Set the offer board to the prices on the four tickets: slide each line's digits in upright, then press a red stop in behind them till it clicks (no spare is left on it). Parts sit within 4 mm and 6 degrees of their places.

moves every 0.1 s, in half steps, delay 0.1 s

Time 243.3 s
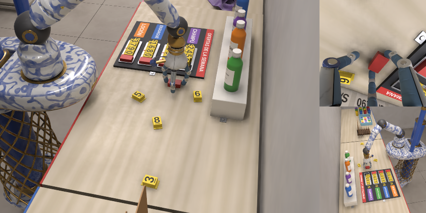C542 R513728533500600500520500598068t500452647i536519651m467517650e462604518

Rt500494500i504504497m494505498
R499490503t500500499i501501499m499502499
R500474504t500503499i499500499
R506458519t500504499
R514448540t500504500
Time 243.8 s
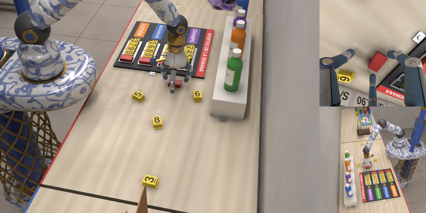C542 R513725534500600500520500598081t500446646i540523647m461523647e460601518

R524454564500502500500t500504501i499500500
R531474585t500505501
R533492595500502500500t500505500
R534498592500502500500t500505500
R529500581
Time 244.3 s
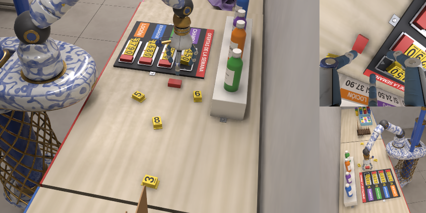C542 R520717554500600500522500598076t500453647i539523647m461523647e462605529

R522500564
R515500546502502499500
R509498527
R505496511
R502496504
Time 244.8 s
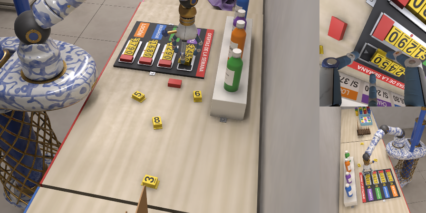C542 R524717567500600500523500597074t500455647i539523647m461523647e464611535

R500496500
hold
R500498500
hold
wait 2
R502508499501500508500t500505500i496497500m505497500
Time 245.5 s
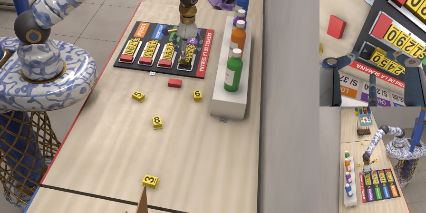C542 R525716567500600500523500597074t500455647i539523647m461523647e463610535

R506516498503500518500
R510522498505502524500t500505500i496497500
R508522499507502521500t500504499i495497499m505497499
R503524501505502513500t500513497i485491496m515491496
R498524501t500501500i499500500m501499500
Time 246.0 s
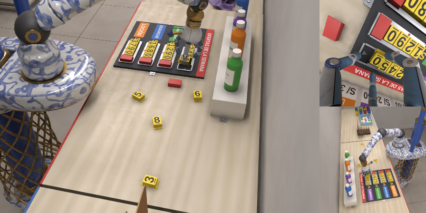C542 R526721567484599504524500597060t500462646i533519646m467519646e470623533

R496520502
R498512501
hold
Rt500499500
Rm499501500
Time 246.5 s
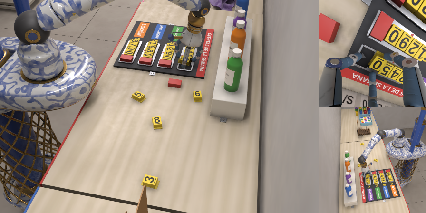C542 R525724567484599504524500597061t500462647i533519647m467519647e471624533

hold
Ri491495500m508495500
Ri492495501m508495501
Ri492495501m508495501
Ri491495500m509495500
Ri491495500m510495500
Ri490495499m511496499
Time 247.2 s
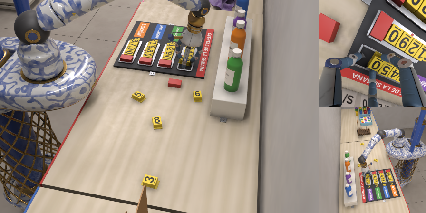C542 R525724567484599504524500597049t500462647i526514648m474514648e471624533

Ri488495498m512497498
hold
Ri488497497
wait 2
R499498498
R499490498
R497482499498498494500
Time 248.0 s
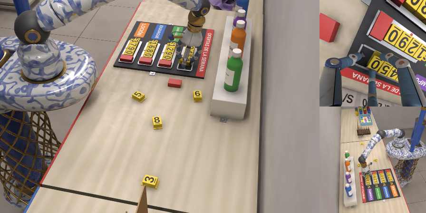C542 R525724567484599505524500597047t500462647i525512650m474512650e471624533

R497478499495498489500
R494476490496500484500
R494478481495502483500
R492486471495500483500
R491496469496500486500
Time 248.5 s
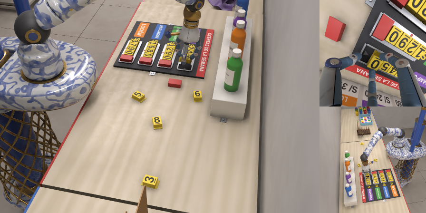C542 R525718564495600501524500597047t500462647i526512650m474512650e465612532

R495500476
R498500486
R500500496498500501500
hold
hold
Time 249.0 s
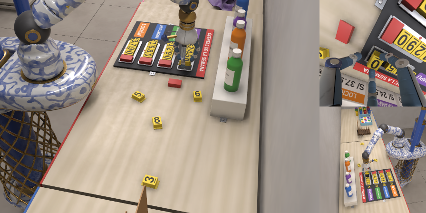C542 R524718560500600500524500597047t500462647i526512650m474512650e464609531

hold
R499506498
R500512500500502500500
R502518499
R500520500
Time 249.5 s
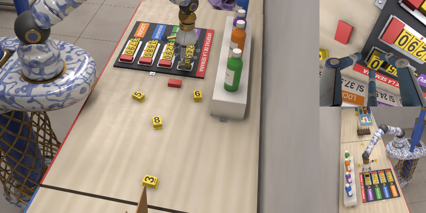C542 R524721560500600500525501597047t500462647i526512650m474512650e464611532

R499520498
R499516498
R500512500
R500508500
R500504500
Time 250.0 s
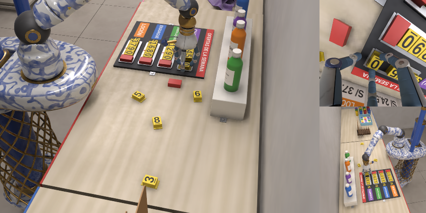C542 R524725560500600500525501597047t500462647i525512650m474512650e466613532

hold
hold
R500502506e498502510
R502502514
R505500528
R509500533
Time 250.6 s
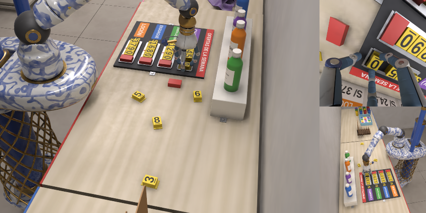C542 R525725563500600500525500597047t500462647i525511649m474511650e466614534

R509500531
R506502526
R502500516
R501500508
hold
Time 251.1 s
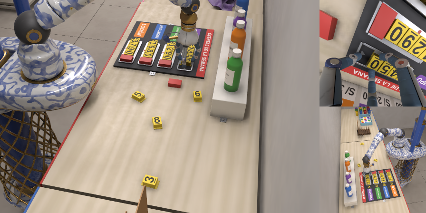C542 R526725568500600499525501597047t500462647i525511649m474511650e466617537

R501500502
hold
hold
Ri491499498m509499498
Ri497500499m503500499
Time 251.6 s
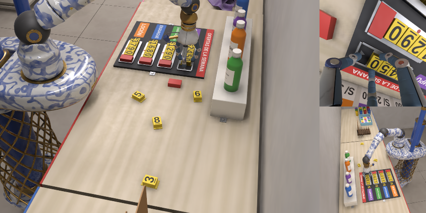C542 R526725569500600500525500597047t500462647i525511649m474511650e466617538

R500498500i501500500m500501500
R500494500t500498500i501501500m499501500
R499480498t500497500i501502500m498502500
R497466493t500496500i502502500m498502500
R486462467t500494500i505504499m495504499
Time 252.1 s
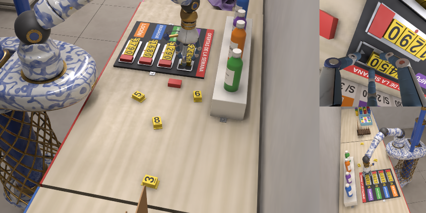C542 R526721568500600500525500597052t500459647i527512650m472513650e465614537

R476470436t500490500i512509498m489509498
R464482407500498500500t500489500i512510497m488509497
R457492390t500493500i508507498m492507498
R455498387500498500500t500499500
R459500396t500503500
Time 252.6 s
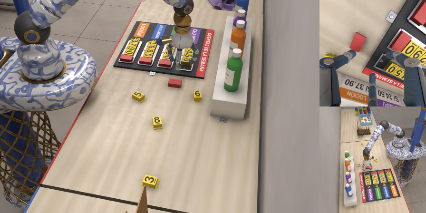C542 R517717545501600500524500597079t500448647i539522647m461522647e459600523

R467508421501498502500t500504500
R479516448t500504500
R489516472t500504500
R495510489498500501500t500504500
hold
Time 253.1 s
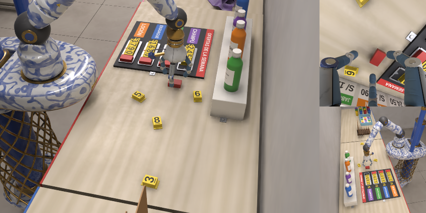C542 R512720532500600500523500597075t500454647i539522647m461523647e458598516

Rt500501500
hold
hold
R505514502
R508530503
R505538502
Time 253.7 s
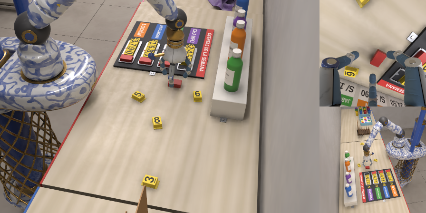C542 R512722532500600500523500597075t500455647i539522647m460523647e460600517

R501534502
R500522500
R500512500
hold
hold
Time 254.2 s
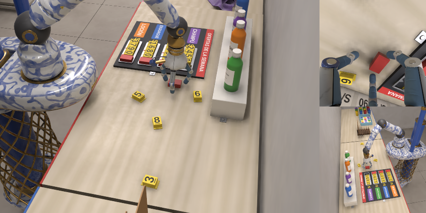C542 R513728532500600500523500597075t500455647i539522647m460523647e462604518

R500500500
hold
Ri492496500m509495500
Ri491495502m509495502
Rm509495502
R499500498500502500500i491495501m509495501
Ri489494500m511494500
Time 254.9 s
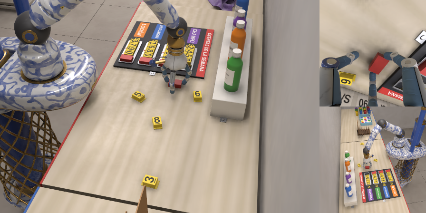C542 R513728532500600500523500597064t500455647i533519649m468518649e462604518

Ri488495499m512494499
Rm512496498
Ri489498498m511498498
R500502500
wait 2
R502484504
